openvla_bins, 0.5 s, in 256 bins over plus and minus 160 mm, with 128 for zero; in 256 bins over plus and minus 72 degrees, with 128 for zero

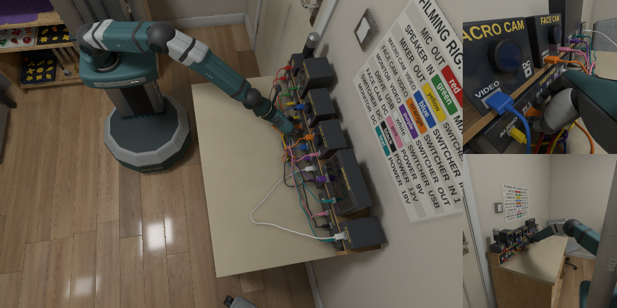R 263 -116 1081, 64 -2 76, 41 85 -32, 18, tips 15 24 124, 15 70 125, 6 44 76. Base. Camera 996, 4 -38 -92

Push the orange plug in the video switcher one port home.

113 125 86 128 129 130 47 128 128 128 128 128 128 128 128 127 128 128 128
